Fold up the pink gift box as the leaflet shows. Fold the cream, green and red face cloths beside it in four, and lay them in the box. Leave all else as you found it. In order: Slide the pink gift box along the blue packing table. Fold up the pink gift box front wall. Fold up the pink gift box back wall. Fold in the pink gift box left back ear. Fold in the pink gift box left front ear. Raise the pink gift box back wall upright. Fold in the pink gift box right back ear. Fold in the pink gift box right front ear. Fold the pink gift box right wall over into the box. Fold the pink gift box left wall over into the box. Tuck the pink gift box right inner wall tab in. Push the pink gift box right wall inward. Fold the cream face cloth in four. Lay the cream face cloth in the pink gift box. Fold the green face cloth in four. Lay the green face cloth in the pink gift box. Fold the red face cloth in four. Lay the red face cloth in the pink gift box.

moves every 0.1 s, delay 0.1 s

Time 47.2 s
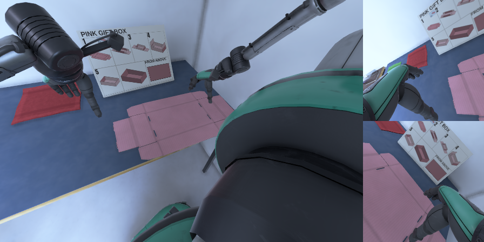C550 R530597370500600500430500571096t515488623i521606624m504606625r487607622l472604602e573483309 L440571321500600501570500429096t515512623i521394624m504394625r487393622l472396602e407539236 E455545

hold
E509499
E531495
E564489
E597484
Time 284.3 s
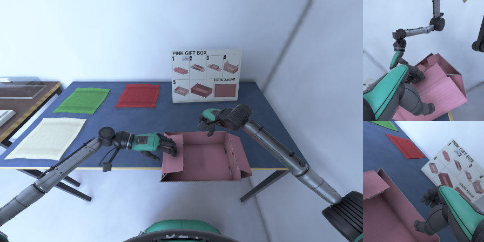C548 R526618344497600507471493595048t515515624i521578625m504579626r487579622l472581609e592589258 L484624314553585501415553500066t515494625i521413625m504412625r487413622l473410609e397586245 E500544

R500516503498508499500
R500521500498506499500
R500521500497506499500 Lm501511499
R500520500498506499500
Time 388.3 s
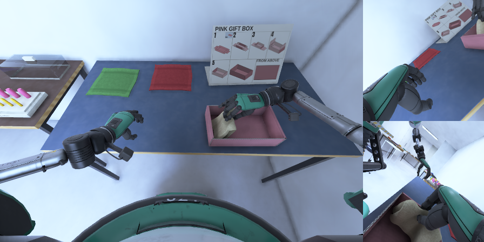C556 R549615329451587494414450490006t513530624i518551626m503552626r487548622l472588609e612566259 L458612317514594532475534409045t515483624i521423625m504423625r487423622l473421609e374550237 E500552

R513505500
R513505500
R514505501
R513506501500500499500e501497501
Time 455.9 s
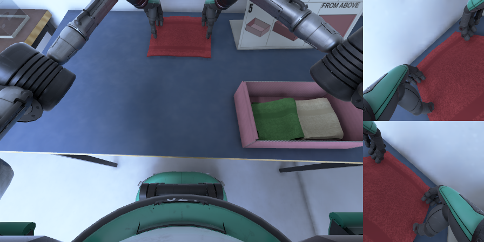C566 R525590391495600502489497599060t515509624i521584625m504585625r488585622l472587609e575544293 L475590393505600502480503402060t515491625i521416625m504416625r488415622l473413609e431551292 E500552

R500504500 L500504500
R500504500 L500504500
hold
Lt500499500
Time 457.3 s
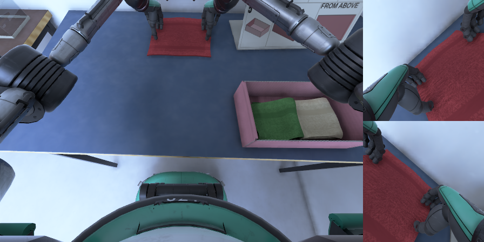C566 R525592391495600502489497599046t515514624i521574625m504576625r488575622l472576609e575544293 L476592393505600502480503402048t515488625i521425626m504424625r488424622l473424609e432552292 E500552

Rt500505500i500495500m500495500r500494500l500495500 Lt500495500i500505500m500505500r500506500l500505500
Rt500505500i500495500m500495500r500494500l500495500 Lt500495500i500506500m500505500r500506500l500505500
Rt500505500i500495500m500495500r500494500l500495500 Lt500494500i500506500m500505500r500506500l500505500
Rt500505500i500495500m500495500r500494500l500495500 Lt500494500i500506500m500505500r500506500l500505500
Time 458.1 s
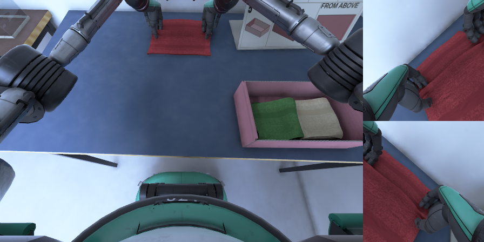C566 R525592391495600502489497599026t515522625i521562626m504565625r488560622l472563609e575544293 L476591393505600502480503402027t515479625i521438626m504436625r488440622l473436609e432552292 E500552

Rt500506500i500494500m500495500r500494500l500495500 Lt500493500i500506500m500505500r500506499l500505500
Rt500507500i500494500m500495500r500494499l501495500 Lm500505500r500506500l500505500
R501503501t500507500i500494500m500494500r500494499l501495500 Lt500495500i500506500m500505500l500505500
Rt500508499i500493499m500494499r500494500l500495500 Lt500493500i500507499m500505500r500505500l500505500
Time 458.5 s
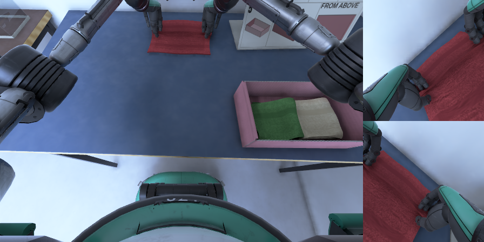C566 R525592391495600502489497599015t515527625i521556626m504559626r488553622l472557609e575544293 L476591393505600502480503402015t515473625i521444626m504441625r488447622l473443609e432552292 E500552

Rt500509499i500492498m500494499r500495500l500495500 Lt500493500i500507499m500505500r500505500l500505500
Rt500509499i500493498m500494499l500495500 Lt500492500i500507499m500505500l500505500
Rt500504499l500496500 Lt500498499m500506499l500504500
Ri499499499 Lt500498499i499506498m500506499
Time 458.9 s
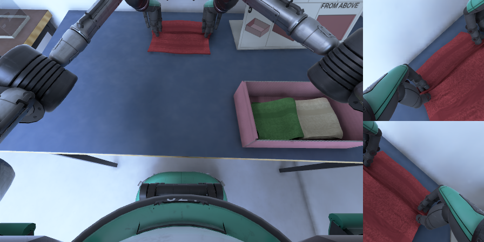C566 R525592391494600502489497599009t515530626i522552626m504555626r488547622l472551609e575544293 L476591393506600502480503402007t515469626i522448626m504446626r487452622l472449609e432552292 E500552

Rt501514497i499494498 Li499503499m500506499
Rt502522493i498490496m500495497 L499503500m500506499
R501500500t502528490i498486494m500493496 L499501499t500490498i499505498m500501499
R502497500t502525491 L499498500t501482495i499509496m500503497
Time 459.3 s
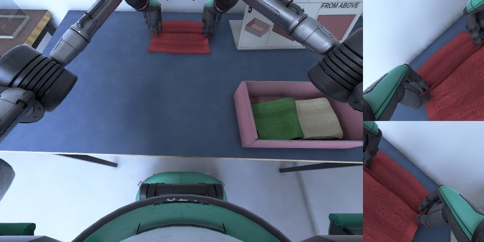C566 R525592391494600502489497599005t515533625i521552626m504554626r488547621l472549609e575544293 L476591393506600502480503402006t515470625i521448626m504450626r488452622l473451609e432552292 E500552

R502494500 L499496500t502475492i499513495m500505497
R501493500 L499493500t502475491i499514494
R501492500 L499492499
R500490499 L499491499t502475491m501508496
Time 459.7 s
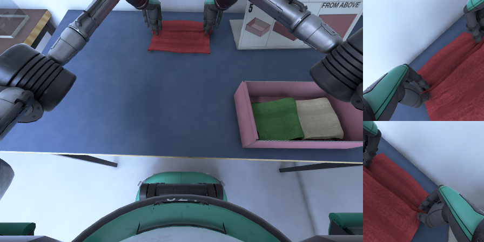C567 R525590391495600502489497599003t515535624i519553626m504554626r488547621l472549609e575543293 L476590393505600502480503402003t516467625i523449626m504448626r488452622l473451609e431551292 E500552

R500485497501500500500 L499486497501500500500i495513495
R500481494502500500500e511492498 L499481494502500499500
R500478493503500500500 L499479493503499499500
R500478493503501501500 L499479493t502475491i498515494
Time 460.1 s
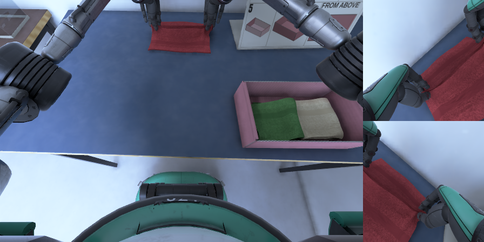C566 R525583389495600504489495599003t515535624i519553626m504554626r488547621l472549609e579540292 L475583391506600504480505402003t516467625i521449626m504448626r488452622l473451609e428551291 E500552

R500479494502501501500 L499479493502499500500
R500478494502500500500 L499479493502499500500m501509496
R500478493502500500500 L498479493502499499500
R499479492502500500500 L499478492503499499500e489495499
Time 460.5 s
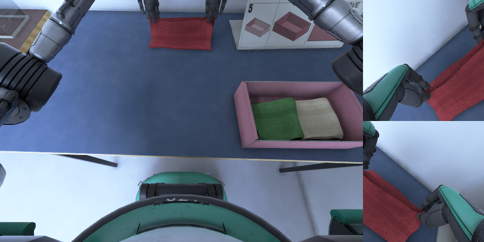C566 R525574387494599508489491599003t514536624i519553626m504554626r488547621l472549609e583538291 L475574388506600507482508402003t517467625i525450626m504448626r488452622l473451609e424550291 E500552

R499483489502500500500 L498482488
R498486486502500500500 L498486485502500500500
R497487484502499500500 L497489483
R497487483e511495495 L497488482501499500500
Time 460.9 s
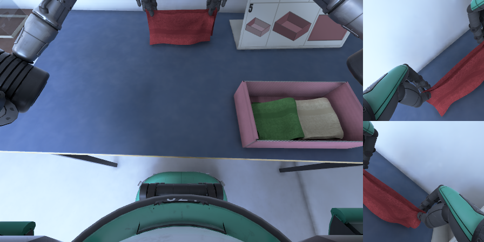C567 R524567382494599512490488599003t514536624i519554626m504554626r488547621l472549609e587537289 L474567383507599511483512402003t517467625i525450626m505448627r488452622l473451609e418550289 E500552

R498487483501499500500e511494495 L497487482501499500500
R498488483501499500500e510496495 L497488481501499500500
R497494480501499500500e512500493 L497494478501499499500
R496498477501499501500 L497498475501500499500
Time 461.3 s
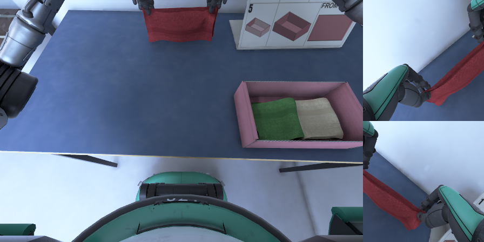C566 R523562375493599514488486598003t515536624i519554626m504554626r488547621l472549609e592536287 L473562376507599513485514402003t517467625i525450626m505448627r488452622l473451609e412551286 E500552

R497500474501500501500 L496500474501500500500
R497499474502500500500 L496499474502500500500
R496500474502499500500 L496499473
R496500475501499500500 L497500473501499500500
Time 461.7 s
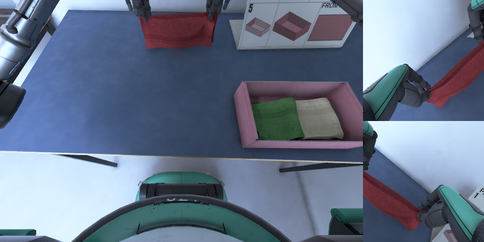C566 R521561364493598516488483598003t515536624i519554626m504554626r488547621l472549609e597537283 L471562364508598516485517403003t517467625i525450626m505448627r488452622l473451609e405554280 E500552

R497500475501499500500 L497500474501499500500
R497500476501499500500 L497500476501500500500
R498500485 L498499484501500500500
R499500495500500500500 L499500494
